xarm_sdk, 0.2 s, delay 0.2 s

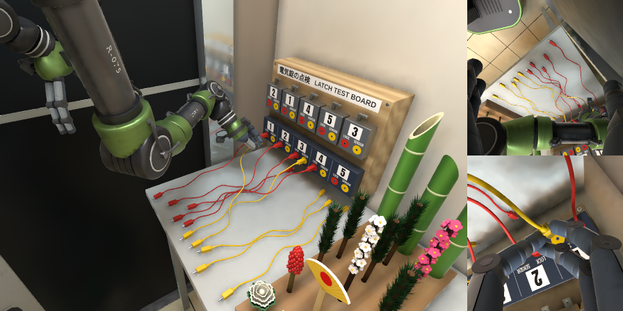R 487 -527 901, 38 -64 -67, 92 18 35, 0, tips 0 -7 144, 12 12 147, -12 -2 142. L 309 -91 1113, 8 -21 -97, 96 -26 14, 126, tips 0 75 145, 12 -74 147, -12 -74 147. Base. Camera -282 -404 1370, 83 -4 -56, -5 -100 0
right.set_servo_cartesian([487.1, -527.1, 900.6, 152.5, 41.1, 82.3])
right.set_gripper_position(0)
right.move_thumb(0.0, -7.5, 144.0)
right.move_index(11.5, 12.4, 147.1)
right.move_middle(-11.5, -2.2, 142.3)
left.set_servo_cartesian([308.9, -91.2, 1113.3, 172.1, 10.6, 73.1])
left.set_gripper_position(850)
left.move_thumb(0.0, 75.2, 145.4)
left.move_index(11.5, -74.1, 146.5)
left.move_middle(-11.5, -74.1, 146.5)
base.move(0.0, 0.0, 0.0)

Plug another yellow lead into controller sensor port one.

right.set_servo_cartesian([491.9, -542.2, 902.5, 153.8, 40.2, 83.7])
right.move_thumb(0.0, 2.0, 139.7)
right.move_index(11.5, -9.5, 136.1)
right.move_middle(-11.5, -4.7, 140.1)
left.set_servo_cartesian([309.0, -91.2, 1113.3, 172.1, 10.5, 73.2])
base.move(0.1, -0.1, 0.0)
